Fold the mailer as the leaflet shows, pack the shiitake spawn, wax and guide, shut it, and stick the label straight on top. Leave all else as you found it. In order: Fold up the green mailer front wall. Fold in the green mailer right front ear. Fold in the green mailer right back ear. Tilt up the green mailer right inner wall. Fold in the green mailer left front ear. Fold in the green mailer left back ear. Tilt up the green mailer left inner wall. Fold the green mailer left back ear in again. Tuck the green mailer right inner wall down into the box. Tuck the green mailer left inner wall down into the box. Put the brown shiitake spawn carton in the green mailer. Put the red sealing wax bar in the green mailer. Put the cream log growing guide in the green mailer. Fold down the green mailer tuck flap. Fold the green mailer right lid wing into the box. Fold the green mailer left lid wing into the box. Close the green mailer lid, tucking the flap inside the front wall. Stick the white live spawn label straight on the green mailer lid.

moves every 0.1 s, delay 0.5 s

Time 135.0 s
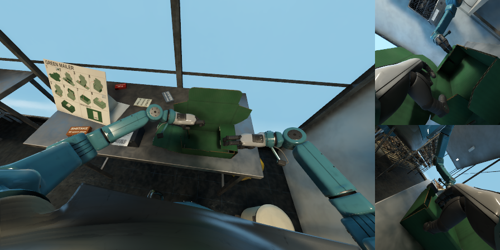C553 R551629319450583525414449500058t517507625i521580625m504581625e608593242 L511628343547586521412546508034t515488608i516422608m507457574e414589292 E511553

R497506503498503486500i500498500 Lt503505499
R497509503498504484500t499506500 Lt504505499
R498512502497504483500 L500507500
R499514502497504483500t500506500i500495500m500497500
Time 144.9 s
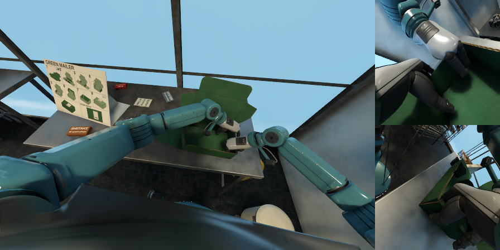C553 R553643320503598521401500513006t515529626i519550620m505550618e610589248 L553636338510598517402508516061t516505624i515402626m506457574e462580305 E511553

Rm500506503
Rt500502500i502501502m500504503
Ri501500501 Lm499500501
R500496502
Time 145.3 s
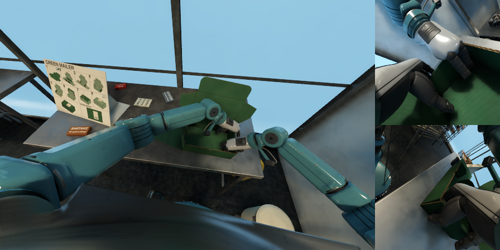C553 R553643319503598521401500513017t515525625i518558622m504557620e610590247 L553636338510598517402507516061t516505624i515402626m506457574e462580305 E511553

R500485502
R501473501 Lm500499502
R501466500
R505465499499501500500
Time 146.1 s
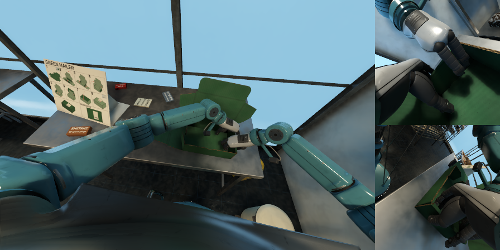C553 R553635319503598521401500513026t515525625i521567625m504567626e612588248 L552636338510598517402507516061t516505624i515402626m506457574e462580305 E511553

Rt500499500
R501501502
Rt499496500i500502500 Lm500501500
Rt497482500i500515500m500484495
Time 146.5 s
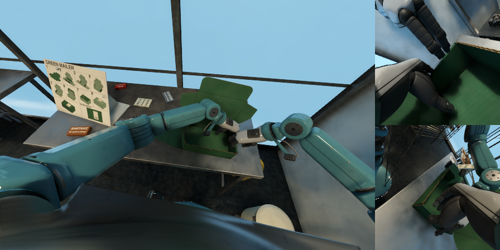C553 R559623316506598520401503516024t515527624i521567625m504567626e617582247 L552636338510598517402507516061t516505624i515402626m506456575e462580305 E511553

Rt495472500i500522501m501481491
Ri500522500m501482490 Lm500501500
Ri500516500m501483488
Rm501485486
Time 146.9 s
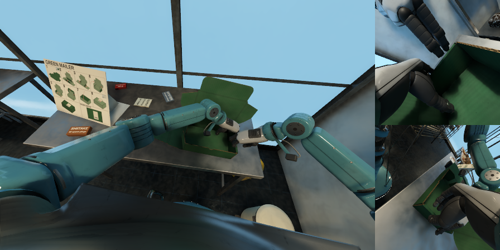C553 R559623316506598520401503516025t515527624i521567625m504567626e618582246 L553636338510598517402507516062t516505624i515402626m506456575e462580305 E511553

Rt500499500m500486486
Rm500490487 Lm500501501
Rm500494489
Rm500497491
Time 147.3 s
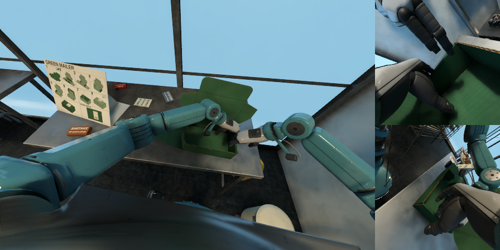C553 R559623316506598520401503516052t511501625i521590626m505547616e618582246 L553636338510598517402507516061t516505624i515402626m506456574e462580305 E511553

Rm500500493
Rm500501494 Lm499500501
Rm500501494
Rm500501494
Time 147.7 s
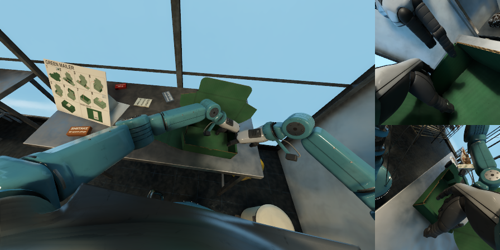C553 R559623316506598520401503516049t511498624i521596626m505529598e618582246 L553636338510598517402507516061t516505624i515402626m506457574e462580305 E511553

Rm500501494
R500505501m500502494
R500520501500501500500m500502494
R500533500m500503495
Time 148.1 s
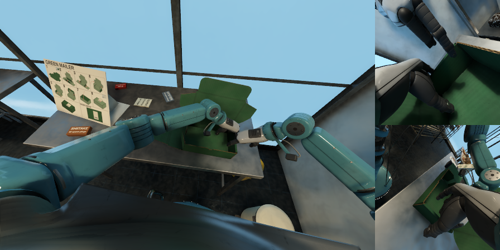C553 R559623316506598520401503516049t511498624i521596626m505529588e618582246 L553636338510598517402507516061t516505624i515402626m506457574e462580305 E511553

R501530500m500503495 Lm500499502
R502522501m500503495
R502517501m500503495
R501514501m500503496
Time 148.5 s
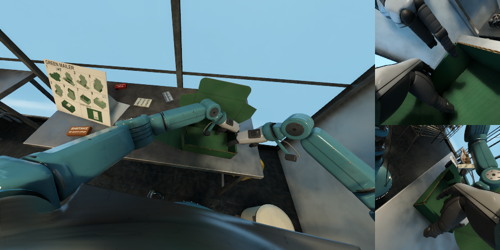C553 R559625316506598520401503516050t511498624i521596626m505531580e618582246 L553636338510598517402507516061t516505624i515402626m506457574e462580305 E511553

R502513500m500504499
Rm501505503
Rm501504508
Rm501502513
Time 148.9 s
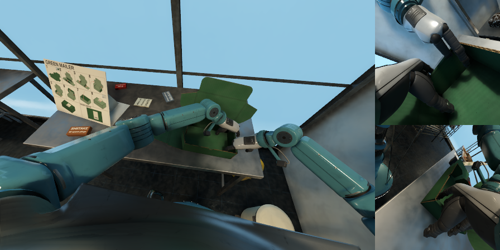C553 R559636316506598520401503517051t511498624i521596626m505534572e615586244 L553636338510598517402507516061t516505624i515402626m506456575e462580305 E511553

R502510499m500502513 L494513501m500502499
R502507500m499503513 L495510501m500502499
R502504500m498503513 L496506501m500502499
R502501501m497501510 L497502501m500502499
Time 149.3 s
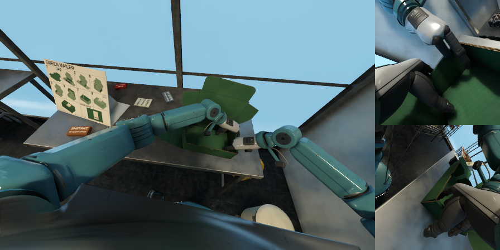C553 R559637317506597522401502517053t511498624i521596626m506538564e615586244 L553636338510598517402507516062t516505624i515402626m506455576e462580305 E511553

R502498501m498497504 L498497500
R502491501m499494495 L499490500
R501481500m500495491 L500481500m499500500e496489508
R500469500m500497493 L500470500m500499501
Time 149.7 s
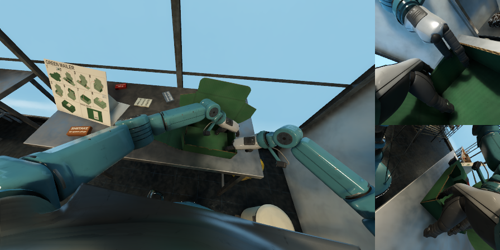C553 R559636316505598522401502517054t511498624i521596626m506538573e616586244 L552636338509598517402506516061t516505624i515402626m506457574e462580305 E511553

R500466500 L500467500
R500478500 L500478501m500499500
L500493500m500499500
hold
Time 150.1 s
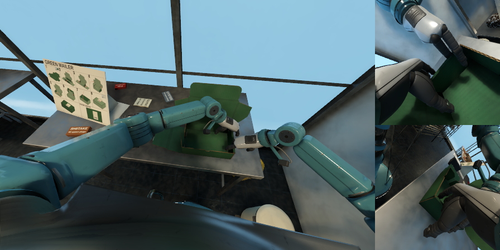C553 R559632316506598520401503517052t511498624i521596626m504535576e616585243 L551633337507598516401504516060t516505624i515402626m506458574e460579305 E511553

hold
hold
hold
hold
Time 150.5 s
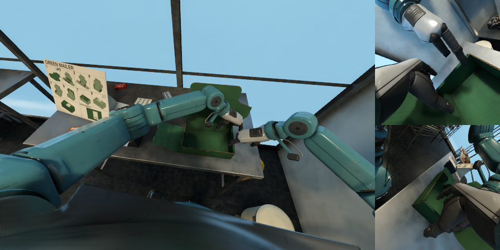C553 R559622316507598520402503517051t511498624i521596626m504533571e618581246 L551622338506598517401504516061t516505624i515402626m506457574e459574309 E511553

R500501499
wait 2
R500500500 L497500500500499500500
R498500502 L479496498498496500500
R496500503499500500500 L459492495496492500500
R493500503 L450489494495489499500
R493500504499500501500 L449489493494489499500
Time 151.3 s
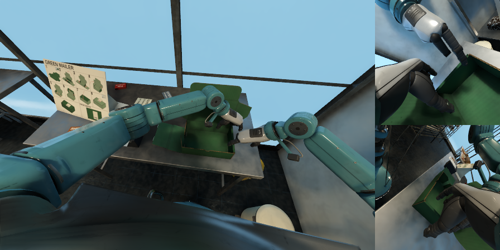C553 R559622316506598520401503517051t511498624i521596626m504533571e618581245 L551622338506598516401504516061t516505624i515402626m506456574e459574309 E511553

R493500505499500501500 L450490494494488500500
R490500507498499501500 L451491495494485499500
R482501511497498502500 L452494497493479498500
R476502515496498503500 L452496498493473497500
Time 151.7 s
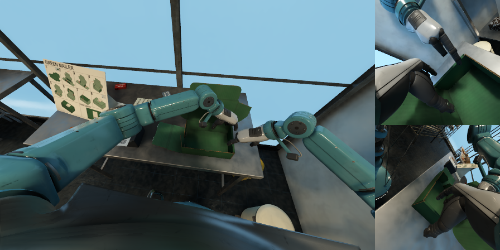C553 R558622316506598519402503517051t511498624i521596626m504533571e617581246 L542621336505599514401504510061t516505624i515402626m506456574e448575310 E511553

R472502518496499503500 L453496499493469496500
R471502519495499503500 L454497499493468495500
R473506517496498502500 L454497499494468496500e460497474
R477513514497498502500 L453497499494467496500
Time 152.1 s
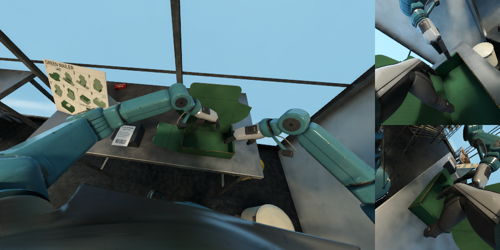C553 R555622318505598517401502516051t511498624i521596626m504533571e615582250 L520616334505600507401506490061t516505624i515402626m506456574e426577307 E511553

R487527509 L454497500493467495500
R495539504499500501500 L455497499493468495500
R499542500 L459497499494472496500
R500538500 L467498499495477497500
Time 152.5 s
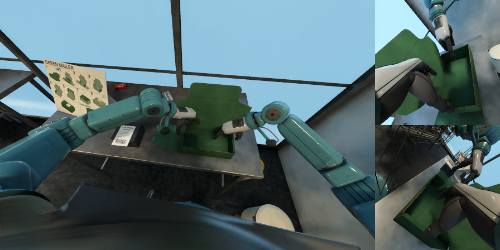C553 R543623325500599511401499514051t511498624i521596626m504533571e605585261 L500614332510599501415509448061t516505624i515402626m506456574e406578297 E511553

R500531500 L481499500497486499500
R501522500
R500511500
R502510499t501503500
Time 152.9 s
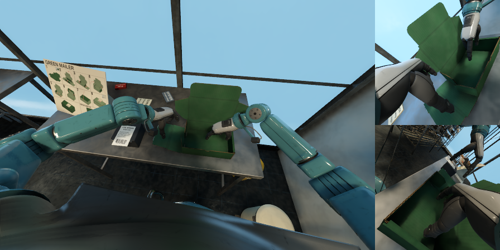C553 R537634329498600507401497512051t511498624i521596626m504533571e597588265 L480613332518598498450507414061t516505624i515402626m506456574e391576285 E511553

Rt502505500i500500499
Rt503507501
Rt503509501i500500498
Rt504510502i499498499
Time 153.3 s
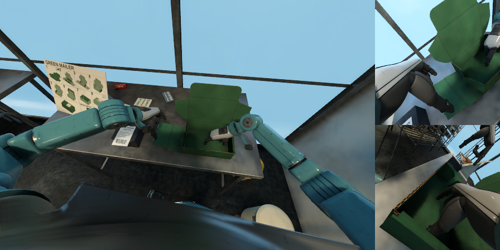C553 R536646330498600507401497512053t511497624i521596626m504533571e594592264 L471612332521598498471504404061t516505624i515402626m506456574e386573281 E511553

Rt505511502i499496500
Rt505511503i499496502
Rt505511503i500494503
Rt506511502i500492503
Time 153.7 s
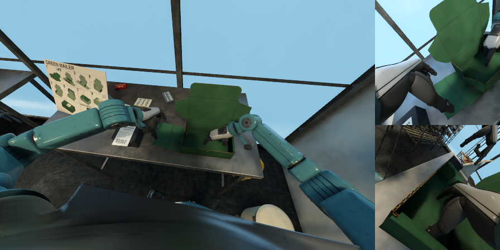C553 R536646330499600508401499512053t511497623i521597625m504533571e593592264 L471612332521598498471504404061t516505624i515402626m506456574e387574281 E511553

Ri501495502
Rt506510500i501497501
Rt506509500i501499500
Lt500501500i502498500m499499512
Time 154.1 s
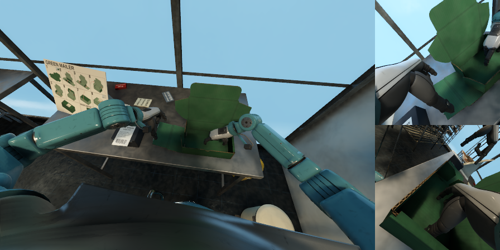C553 R537646330500600508401499512051t512498624i521595625m504533571e593591265 L471612332520598498471504404061t516505624i515402626m506456574e387574281 E511553

Lt500504499i504495499m498490531
Lt500506499i505494499m498461546
Lt500506499i504495499m499441537
Lm500456518
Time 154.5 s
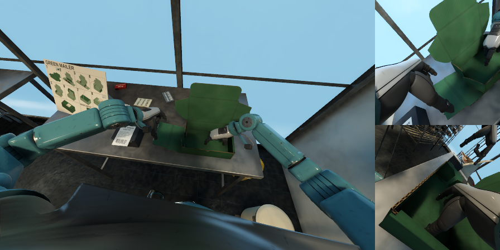C553 R537645331499600508401498512050t513498625i521594627m504533571e593591264 L471612332520598498471504404061t516505624i515402626m506456574e387574281 E511553

Lm501475502
Lm500489499
hold
hold
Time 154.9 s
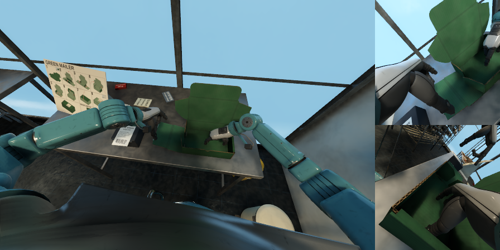C553 R537646331499600508401498512051t514498624i522595626m504533571e593591264 L471612332520598498471504404072t515509624i519397625m504445608e386574281 E511553

Le502505498
L501500501e505514494
Le508520491
Le510523489
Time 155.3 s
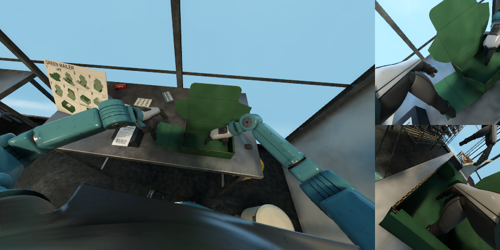C553 R537646331499600508401498512051t514498624i522595626m504533571e593591264 L471612332520598498471504404096t515512623i521395624m504397625e386573281 E511553

Le511523489
Le508516492
hold
L500500501
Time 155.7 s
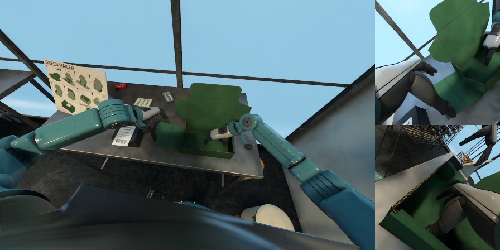C553 R537645331499600508401498512051t514498624i522595626m504533571e593591264 L471612332520598498471504404096t515512623i521395624m504394625e387576280 E511553

hold
hold
L484513495498496495500
L468526489496493489500
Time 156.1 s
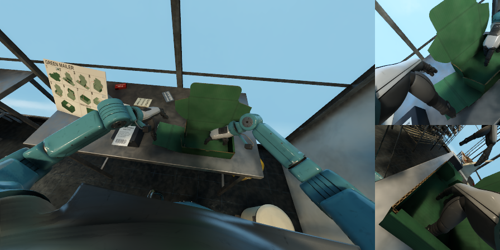C553 R537645331499600508401498512051t514498624i522595626m504533571e593591264 L471612332521598498471504404096t515512623i521395624m504394625e392584276 E511553

Rt503499501i499501499 L462531485495491487500
Ri498503498 L464532486495491488500
Rt504499501i498505497 L472533490496493491500
Rt505502501i499503498 L481535493497495493500
Rt506504501i501499500 L491537496
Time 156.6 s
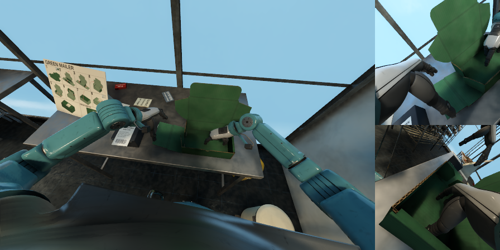C553 R537645330499600508401498512051t514498624i522595626m504533571e593591264 L469614331523597497473504404096t515512623i521395624m504394625e389583272 E511553

Rt507506501i501498502 L500535498500499499500
Rt508508501 L510521499500500498500
Rt508509500i501498501 L516504498499500496500
Rt508509500i501496501 L519491498499500494500
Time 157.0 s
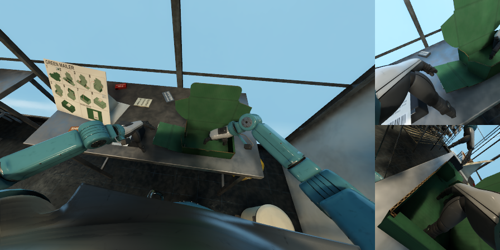C553 R536645330500600508401499512054t513496624i520597624m504533571e593591265 L455627325540591495485501401096t515512623i521395624m504394625e377573256 E511553

Rt509509500i501495501 L519484498499500493500
Rt509510501i500493501 L514488498499501495500i502500500
Ri499491501 L506496499499501498500i502501500
Rt508509502i499491500 Li502500500
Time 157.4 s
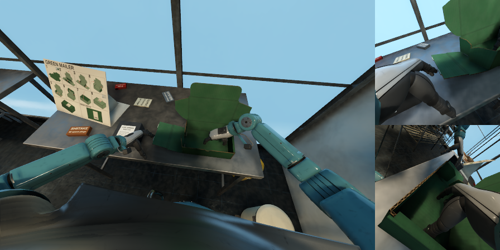C553 R537645330500600508401499512053t514497624i521598625m504533571e593591265 L454640324545589495487500401096t515512623i521395624m504394625e380579252 E511553

Ri499492500
L500500500500500500500
Li501496499
hold
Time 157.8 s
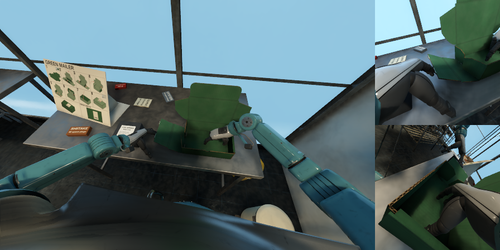C553 R537645331500600508401499512051t515498624i522597625m504533571e593591265 L461636323552585494488500401096t515512623i520394624m504394625e381581252 E511553

hold
L509487499501500504500t500492502i500502501m500504500
L519473497502501508500t500486501i499509501m500509500
L525469497505505511500t500485501i499512501m500512500
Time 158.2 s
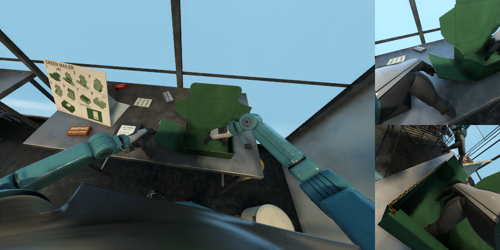C553 R537645331499600508401499512049t515497624i521591625m504533571e593591265 L461635323553585493487500401096t515512623i522397625m504394625e381581252 E511553

Rt505500500i501507500 L527472497508510512500t499489500i499511500m500512500
L529477497510516511500t499489500i500511500m500512500
Ri502508500 L530482497512520509500t500487500i500513500m500512500
Ri501505499 L529487498512523506500t500488500i500513500m500512500
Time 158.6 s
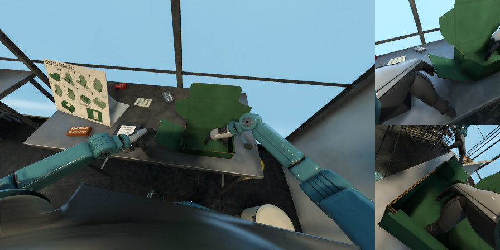C553 R537645331500600508401499512049t515497624i521591625m504533571e594591264 L462633322551586494487500401096t516511623i522394624m504395625e382582252 E511553

Rt506503501i500501500 L528491499512526504500t500489500i500512500m500512500
Rt507505501i499499500 L524496501512528503500t500491500i501512500m500512500
Rt507506502i499497501 L521501503513528501500t500499500i501502500m500501500
Rt508508502i499495501 L519507505512529498500t501485497i500510498m500505499
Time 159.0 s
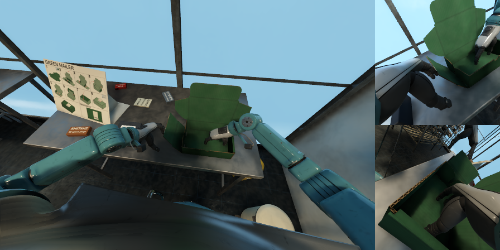C553 R536645330499600508401498512052t514497624i521595625m504533571e593591265 L473622321535594498473508404070t515494625i521409625m504410625e387587260 E511553

Rt508509502i499492500 L518510507512529495500t503470491i499520495m500511497
Rt509510501 L515511508511525494500t504461483i499526491m500516495
Rt509511501i500493500 L513512507510522494500t503473488i500519494m500513497
R502510496t509511500 L511513506509520494500t498522507i501487504m500494503e505486523
